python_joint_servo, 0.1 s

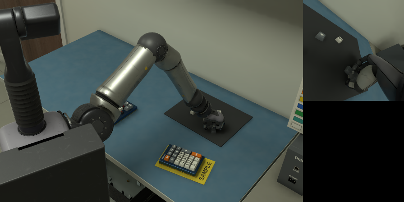R joints 153 50 -68 98 74 12 -40, 124 -653 809, 0 0 -100, -36 -93 0, 5, tips 14 26 90, 15 50 92, 6 37 59, -8 34 53. Torso joints 722. Base. Camera -682 65 1787, 68 -38 -62, -48 -88 1
arm.servo_j([2.666, 0.880, -1.194, 1.710, 1.291, 0.211, -0.690])
arm.gripper.move(0.005)
arm.move_thumb(0.014, 0.026, 0.090)
arm.move_index(0.015, 0.050, 0.092)
arm.move_middle(0.006, 0.037, 0.059)
arm.move_ring(-0.008, 0.034, 0.053)
torso.move(0.722)
base.move(0.000, 0.000, 0.000)

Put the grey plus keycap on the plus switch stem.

arm.servo_j([2.667, 0.822, -1.218, 1.744, 1.313, 0.169, -0.719])
arm.gripper.move(0.001)
arm.move_thumb(0.015, 0.028, 0.090)
arm.move_index(0.015, 0.049, 0.091)
arm.move_middle(0.006, 0.037, 0.058)
arm.move_ring(-0.008, 0.034, 0.052)
